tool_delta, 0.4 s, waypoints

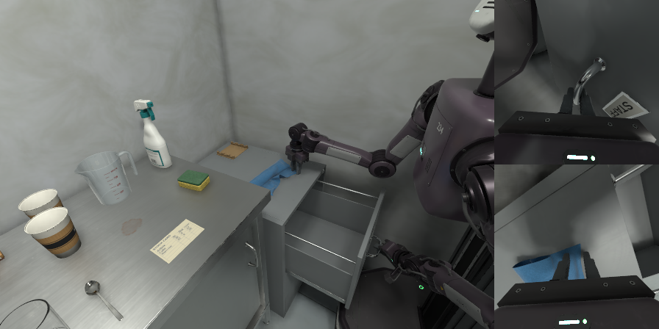R 176 676 966, -2 100 3, 54 4 -84, 26. L 465 875 645, -15 58 80, -58 -71 40, 12. Base. Camera 1401, -5 54 84, 100 9 0

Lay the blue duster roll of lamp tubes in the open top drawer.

R499500504500500500497 L501499500501500500488 B500500500
